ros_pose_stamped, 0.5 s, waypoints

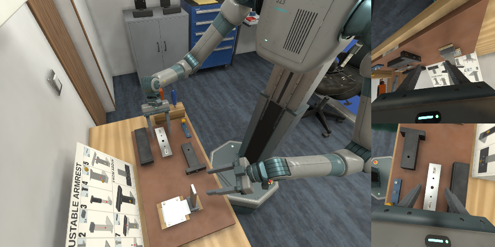R 561 -223 92, 10 34 -93, 96 -27 0, 78. L 524 131 103, 65 -53 -55, 64 76 3, 82. Base. Camera 782 344 809, -37 -56 -74, -83 56 -1
right_pose: {position: {x: 0.5607, y: -0.2234, z: 0.0922}, orientation: {x: -0.784, y: -0.594, z: -0.144, w: 0.108}}
right_gripper: {position: 0.0783}
left_pose: {position: {x: 0.5240, y: 0.1313, z: 0.1025}, orientation: {x: 0.309, y: 0.823, z: -0.150, w: 0.452}}
left_gripper: {position: 0.0818}
base: {forward: 0.0000, left: 0.0000, turn_left: 0.000}

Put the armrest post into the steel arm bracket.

right_pose: {position: {x: 0.5606, y: -0.2236, z: 0.0922}, orientation: {x: -0.784, y: -0.594, z: -0.144, w: 0.108}}
left_pose: {position: {x: 0.4982, y: 0.0495, z: 0.1190}, orientation: {x: 0.568, y: 0.700, z: -0.257, w: 0.348}}
